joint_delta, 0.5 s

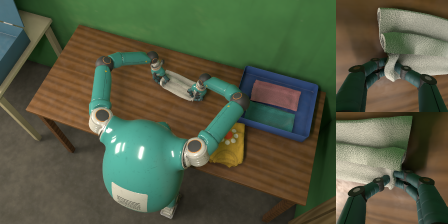R joints 101 47 -103 87 -77 49 -31, 519 -86 19, 2 23 -97, -6 -97 -24, 6, tips 0 -12 142, 12 11 143, -12 11 144. L joints 97 48 -98 75 -69 56 -56, 555 132 18, -2 -24 -97, -10 -97 24, 7, tips 0 12 141, 12 -12 144, -12 -12 143. Torso joints 453. Base. Camera -453 -337 1775, 42 19 -89, 35 -94 -3

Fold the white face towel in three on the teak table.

R477516519503516476471494t500518492i500488496m500486495 L475511527490530494459493t500482493i500513495m500513496 B500500500
